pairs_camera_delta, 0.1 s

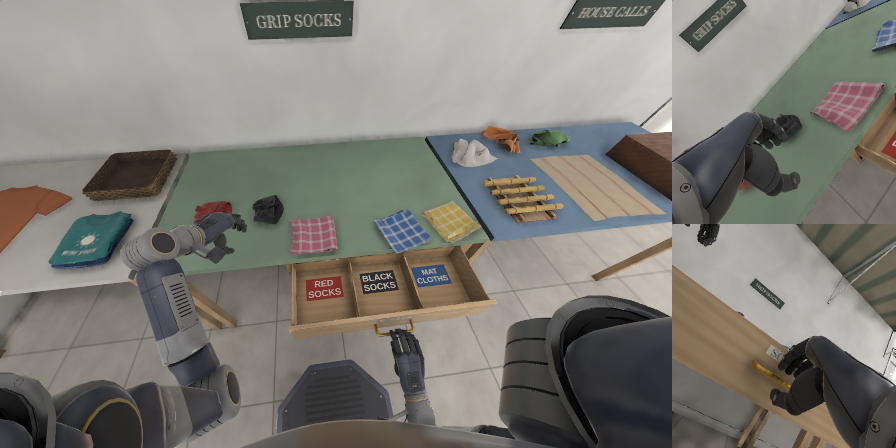R 182 362 703, -10 -37 92, -6 -92 -38, 31, tips 15 23 124, 21 70 126, 4 70 125, -13 70 122, -27 72 109. L -288 44 648, 6 44 89, -27 87 -41, 52, tips 15 -13 124, 21 -81 126, 4 -80 125, -12 -81 122, -27 -83 109. Base. Camera 1492, 0 -61 -79

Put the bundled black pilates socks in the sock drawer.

R: position x=+0 y=-1 z=-13 rotation rx=-1.1 ry=+0.0 rz=+0.0 grip=+1 thumb thumb_x=+0 thumb_y=+0 thumb_z=+0 index index_x=+0 index_y=+0 index_z=+0 middle middle_x=+0 middle_y=+0 middle_z=+0 ring ring_x=+0 ring_y=+0 ring_z=+0 little little_x=+0 little_y=+0 little_z=+0 | L: position x=+0 y=+0 z=+0 thumb thumb_x=+0 thumb_y=+0 thumb_z=+0 index index_x=+0 index_y=+0 index_z=+0 middle middle_x=+0 middle_y=+0 middle_z=+0 ring ring_x=+0 ring_y=+0 ring_z=+0 little little_x=+0 little_y=+0 little_z=+0 | base forward=+0 left=+0 turn_left=+0.0
